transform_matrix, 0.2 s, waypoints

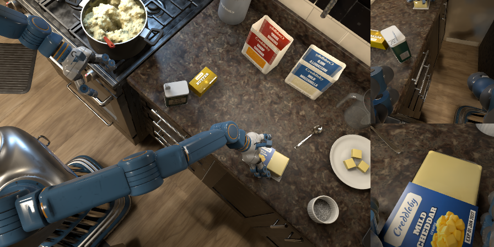R 682 -560 33, 39 -68 -62, -87 -50 0, 115, tips 0 -71 116, 15 70 117, -15 70 118. L 455 -16 200, 24 -80 -55, -95 -30 1, 79, tips 0 51 117, 15 -51 118, -15 -51 118. Camera 272 -481 1078, 28 18 -94, 67 -74 5
right matrix: 0.311 -0.867 0.389 0.682 -0.542 -0.498 -0.677 -0.560 0.781 -0.001 -0.625 0.033; gripper: 0.115; thumb: 0.000 -0.071 0.116; index: 0.015 0.070 0.117; middle: -0.015 0.070 0.118
left matrix: 0.178 -0.953 0.244 0.455 -0.523 -0.301 -0.797 -0.016 0.834 0.014 -0.552 0.200; gripper: 0.079; thumb: 0.000 0.051 0.117; index: 0.015 -0.051 0.118; middle: -0.015 -0.051 0.118

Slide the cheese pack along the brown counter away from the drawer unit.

right matrix: 0.311 -0.867 0.389 0.682 -0.542 -0.498 -0.677 -0.560 0.781 0.000 -0.625 0.032; thumb: 0.000 -0.072 0.116; middle: -0.015 0.070 0.117
left matrix: 0.266 -0.913 0.309 0.473 -0.588 -0.408 -0.698 -0.049 0.764 0.004 -0.645 0.192; gripper: 0.081; thumb: 0.000 0.055 0.116; index: 0.015 -0.053 0.117; middle: -0.015 -0.053 0.117
